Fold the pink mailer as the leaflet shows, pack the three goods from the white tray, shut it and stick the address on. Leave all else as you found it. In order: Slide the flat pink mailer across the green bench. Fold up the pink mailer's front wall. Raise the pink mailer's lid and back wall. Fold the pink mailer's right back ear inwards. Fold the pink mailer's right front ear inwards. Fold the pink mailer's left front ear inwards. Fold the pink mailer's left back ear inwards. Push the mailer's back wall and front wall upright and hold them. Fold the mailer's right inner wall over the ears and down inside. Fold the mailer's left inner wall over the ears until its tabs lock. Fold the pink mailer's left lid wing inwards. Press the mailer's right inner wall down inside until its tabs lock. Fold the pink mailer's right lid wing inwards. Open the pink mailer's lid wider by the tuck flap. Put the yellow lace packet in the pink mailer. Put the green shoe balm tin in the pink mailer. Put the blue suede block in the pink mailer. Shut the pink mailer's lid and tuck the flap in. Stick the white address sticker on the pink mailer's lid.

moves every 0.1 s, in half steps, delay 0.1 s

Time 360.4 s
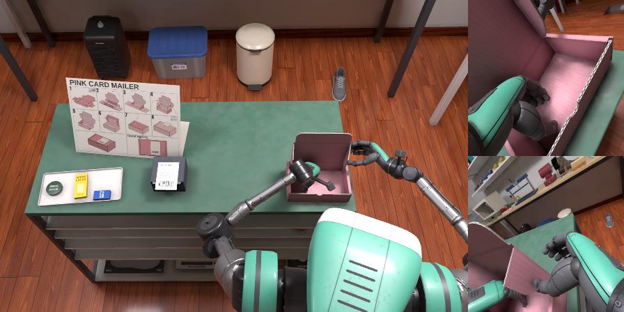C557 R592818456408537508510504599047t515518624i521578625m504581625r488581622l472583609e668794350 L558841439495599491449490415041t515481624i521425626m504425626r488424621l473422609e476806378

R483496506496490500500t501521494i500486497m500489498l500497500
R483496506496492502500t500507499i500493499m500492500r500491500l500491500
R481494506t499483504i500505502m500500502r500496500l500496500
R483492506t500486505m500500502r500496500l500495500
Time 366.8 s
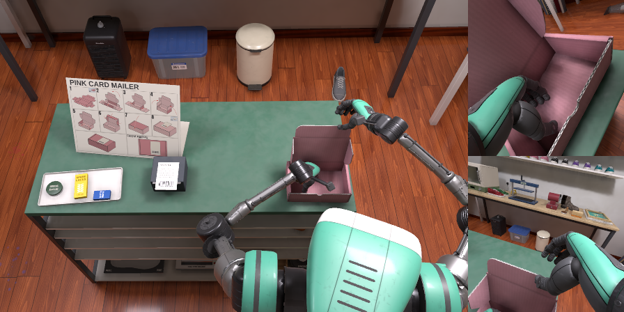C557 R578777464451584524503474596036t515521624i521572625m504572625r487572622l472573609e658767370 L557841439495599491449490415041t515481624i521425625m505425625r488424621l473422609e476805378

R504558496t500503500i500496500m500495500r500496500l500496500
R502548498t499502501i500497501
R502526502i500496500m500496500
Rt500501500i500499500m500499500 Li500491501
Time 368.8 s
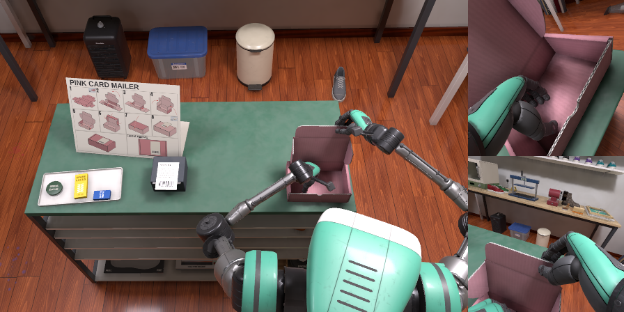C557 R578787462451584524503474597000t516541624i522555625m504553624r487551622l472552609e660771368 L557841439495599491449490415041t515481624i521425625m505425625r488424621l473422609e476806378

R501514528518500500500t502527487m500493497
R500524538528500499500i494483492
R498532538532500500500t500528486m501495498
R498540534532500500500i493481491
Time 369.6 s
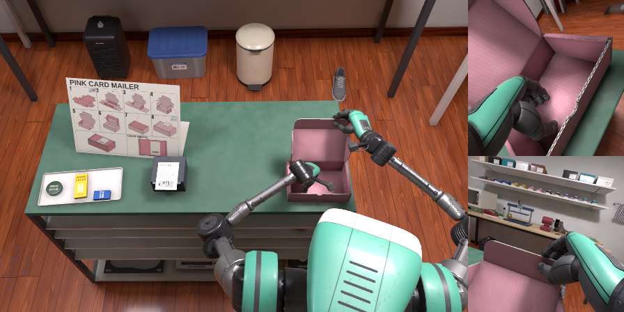C557 R579793473451570552503442582000t519545622i523558626m504554625r487550622l472552610e659783366 L557841439495599491449490415041t515481624i521424625m505425625r488424621l473422609e476806378

R496558516512500499500t500524488i497480492m501492496r501496498
R496556516512500499500 Li501492501
R497552512518500500500t501525487i497483493r501494497
R495550509522500501500
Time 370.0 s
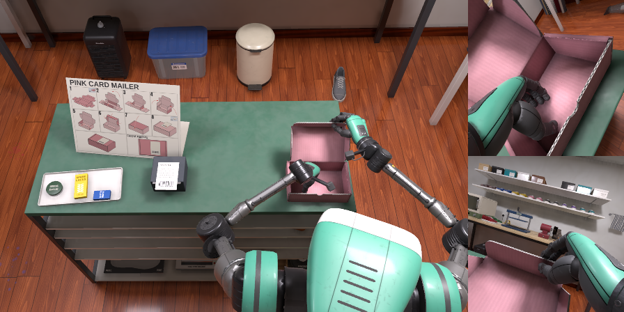C557 R579800476452565559501433575000t518544623i524557626m505555625r487553623l471553610e656792365 L557841439495599491449490415041t515481624i521425625m505425625r488424621l473422609e476806378

R495550507522502501500
R495548506522502501500
R494544503522502502500
R494544503524500503500
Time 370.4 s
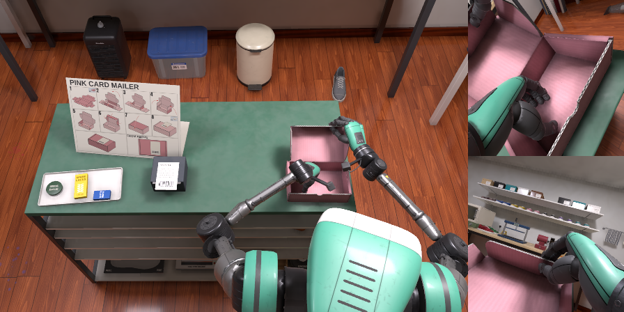C557 R579807478452554569501422562000t518544623i522557626m505555625r487553623l471553610e649807360 L557841439495599491449490415041t515481624i521425625m505425625r488424621l473422609e476806378

R496542504524500501500
R494528501510500501500
R492496497488502503500
R493470493470500503500i498484493r502492496l504497499e596402543
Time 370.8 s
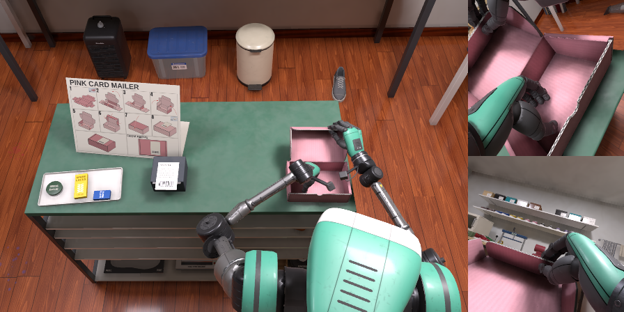C557 R579811478452546575501415552000t518544623i522556626m505555625r487553623l470553610e636821354 L557841439495599491449490415041t515481624i521425625m505425625r488424621l473422609e476806378

R495466491462500502500e603368552
R497468494458502501500e577366547
R496468496458502501500e550376540
R497468492462500502500e535392528
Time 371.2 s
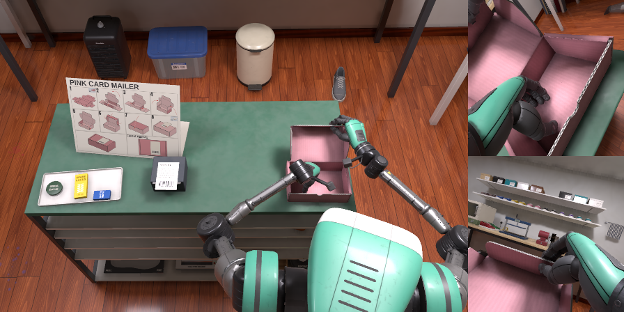C557 R579803477452562562502430571000t517544623i522556626m505555625r487553622l471554610e653799363 L557841439495599491449490415041t515481624i521425625m505425625r488424621l473422609e476805378

R498470486468500500500
R498474480472502501500
R498474480474502501500
R498480486478502499500t501514494i499492497m500496498r501496498l501499499
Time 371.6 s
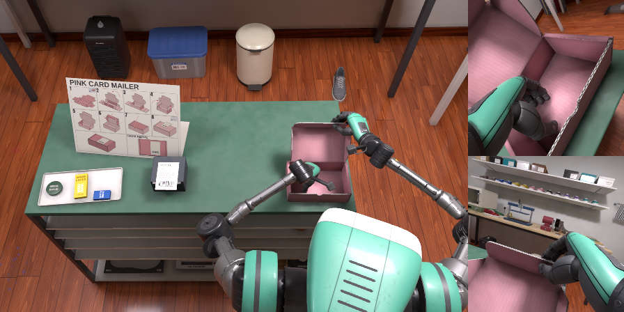C557 R579796473451572549502445584000t518544623i522556626m505555625r487553622l471554610e659781367 L557841439495599491449490415041t515481624i521425625m505425625r488424621l473422609e476805378

R499492494t500501500i500501500m500499500r500499500l500499500
Rt500499500i500501500m500501500r500501500l500501500
R498506504498500502500t500499500i500502500m500502500r500502500l501502500
R498504504t500499500l501502500
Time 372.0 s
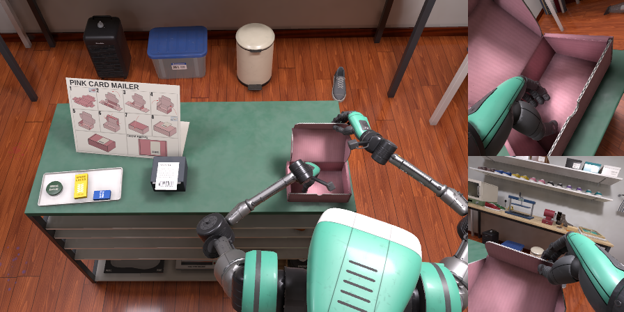C557 R579793471452576544502451587000t518542623i522558626m505556626r487555623l471555610e660775367 L557841439495599491449490415041t515481624i521425625m505425625r488424621l473422609e476805378

hold
Rt500495500i500504500m500504500r500504500l500505500 Li500491502
Rt498492500i500503500r500506499l501506499
Ri500502500
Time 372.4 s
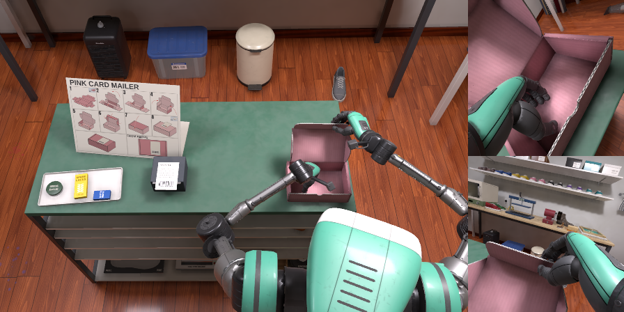C557 R578794470451576543503452587006t518539623i522560626m504559625r487558623l471558610e660775367 L557841439495599491449490415041t515481624i521425626m505425625r488424621l473422609e476805378

Rt498496501l501504500
R502496500t499496501i499502500m500502500r500503500l500504500
R501480492
R502468486t500496500i500503500m500504500r500503500l500504500
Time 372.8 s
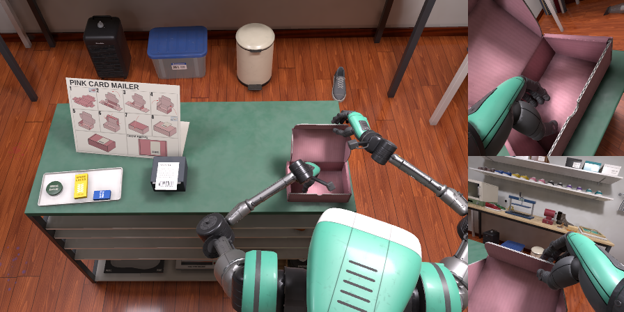C557 R578793470451576543503452587015t515532624i521562626m504562626r487563622l472564609e660775367 L558841439495600491448490415041t515481624i521425626m505425625r488424621l473422609e476805378

R500464484 Li501490500
R500464484t500496500i500504500m500504500r500504500l500504500e511476493
R500464484t500496500l500503500
R499472488
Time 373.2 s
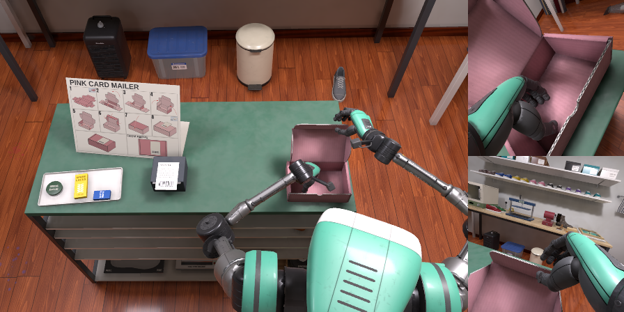C557 R578785466451575544503451587023t515528624i521566626m504566626r487566622l472568609e662772366 L557841439495599491448490415041t515481624i521425625m505425625r488424621l473422609e476805378

hold
R502498502
hold
hold
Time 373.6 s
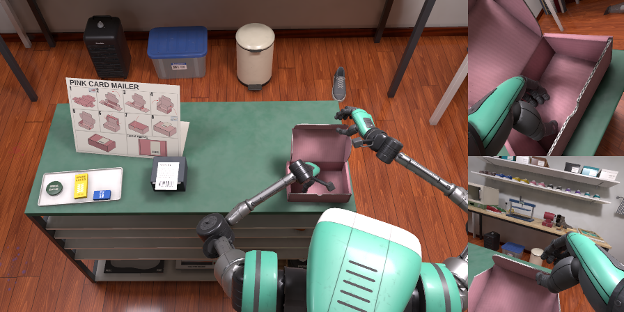C557 R578782464451576544503451587027t515526624i521567626m504567626r487568622l472569609e663770365 L557841439495599491449490415041t515481624i521424625m505425625r488424621l473422609e476805378

hold
Li501491502
R501504506
hold
Li501491501
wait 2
R528480483498500498500t500495500i500505500m500505500r500505500l500505500 L496508496t500503500i501488501m499497501r500497500l500498500
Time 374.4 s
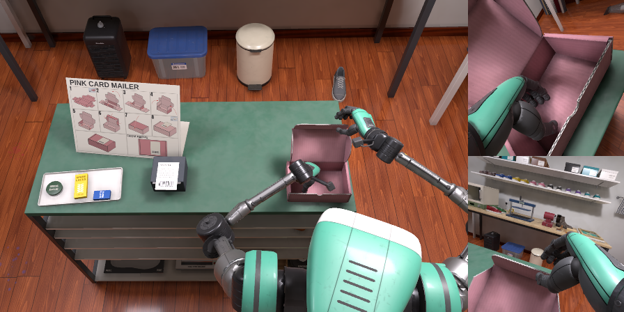C557 R578782464451576543503451587027t515526624i521567626m504567626r487568622l472569609e663770365 L557841439495599491449490415041t515481624i521425625m505425625r488424621l473422609e476805378

R559462462496498496500t500490500i500510500m500511500r500510500l500511500 L498486496t500501500i501491501m499500500r500500501l500501500
R585468459491490487500t500485500i500515500m500514500r500511500l501514500 L508448499t500499500l500501500
R596494467487484476500t500482500i500517500m500515500r500513500l500516499 L522410501t500499500i500501500m500501500r500502500
R604508472485480472500t500484500i500515500m500515500r500514500l500514498 L528390499i499507499e528456537
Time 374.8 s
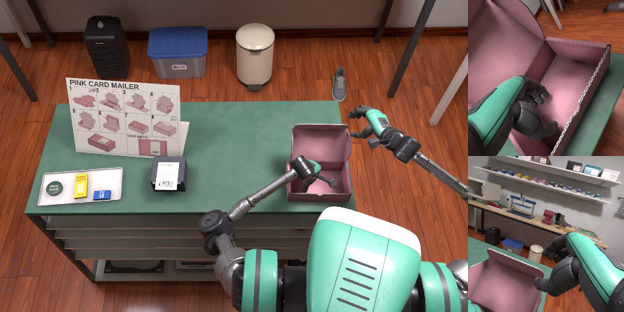C557 R590777458454580539496455589050t515515624i521579626m504579626r487578622l473582610e670766357 L558835438493599489449487415046t515482624i522416626m504425625r488424622l473422609e477804379

R606514472483480472500r500513500 L521394496t500506500i499501499m500494500r500494500l500494500
R606514472483478472500 L485412486504494498500t500510500i499495499m500490500r500489500l500489500
R606514472483478470500 L445436474509488495500l500491500
R606514472483480470500e513492473 L412464462511484493500
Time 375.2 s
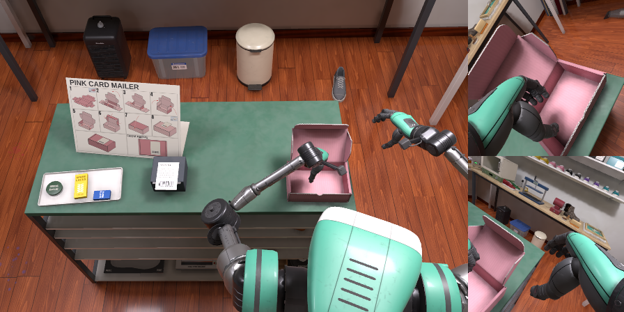C557 R613781452467591524476468592075t515502624i521591626m504591626r487592622l472594608e676762348 L559815437494599490451489414056t515488624i521417625m504418625r488417622l472414610e480796385

R604514472483480470500e511488475 L398482458511482493500i500499500m500499500r500499500
R604516472483480470500 L394492462511482495500t500506500i500495500m500495500r500495500l500496499
R606516472483480470500 L396492472509480495500
R608518472483480470500 L405492487506474497500l500496499
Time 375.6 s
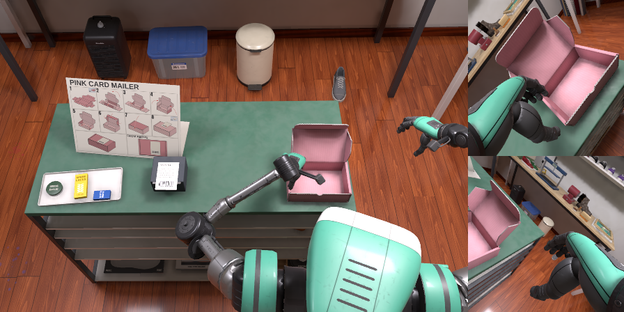C557 R635784445485598510459485590076t515501624i521592626m504592626r487593622l472594608e679760343 L539811429499600499461499408066t515494624i521412625m504413625r488412622l473410609e461797375

R599516475485480472500 L409494504502466500500
R564510483490488483500 L410494514500462502500
L408492516498460502500
R502500500498500498500 L406492515500460500500
